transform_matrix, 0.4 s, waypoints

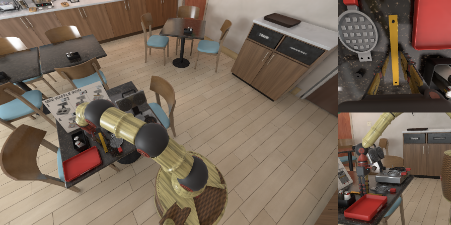R 709 219 781, 0 1 -100, 21 98 1, 38. Camera 32 143 1732, 41 -42 -81, -71 -70 1
matrix: -0.978 0.207 0.003 0.709 0.207 0.978 0.009 0.219 -0.001 0.010 -1.000 0.781; gripper: 0.038

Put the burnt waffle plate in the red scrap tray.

matrix: -0.978 0.207 0.005 0.707 0.207 0.978 0.006 0.216 -0.004 0.007 -1.000 0.810
